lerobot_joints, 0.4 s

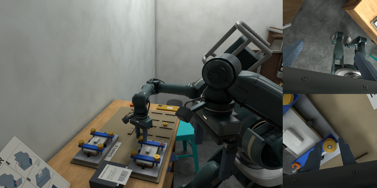R joints 86 42 -80 111 -91 98 -148, 422 -155 78, 0 0 -100, 59 -81 0, 36. L joints 152 60 -111 104 -52 115 -133, 331 301 335, 0 0 -100, 0 -100 0, 110. Torso joints 305. Base. Camera 549 628 649, -16 -91 -39, -98 18 -3
{"right_j1.pos": 85.5, "right_j2.pos": 42.2, "right_j3.pos": -79.7, "right_j4.pos": 110.6, "right_j5.pos": -90.6, "right_j6.pos": 98.1, "right_j7.pos": -148.1, "right_grip.pos": 32, "left_j1.pos": 151.5, "left_j2.pos": 59.9, "left_j3.pos": -110.8, "left_j4.pos": 104.4, "left_j5.pos": -51.8, "left_j6.pos": 114.5, "left_j7.pos": -132.5, "left_grip.pos": 100, "t1.pos": 304.6, "forward.pos": 0.0, "left.pos": 0.0, "turn_left.pos": 0.0}

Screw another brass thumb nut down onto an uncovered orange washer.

{"right_j1.pos": 85.9, "right_j2.pos": 42.2, "right_j3.pos": -79.9, "right_j4.pos": 110.7, "right_j5.pos": -90.3, "right_j6.pos": 98.1, "right_j7.pos": -163.7, "right_grip.pos": 21, "left_j1.pos": 151.6, "left_j2.pos": 59.8, "left_j3.pos": -110.7, "left_j4.pos": 104.2, "left_j5.pos": -51.8, "left_j6.pos": 114.7, "left_j7.pos": -132.6, "left_grip.pos": 100, "t1.pos": 303.4, "forward.pos": -0.1, "left.pos": 0.0, "turn_left.pos": 0.0}
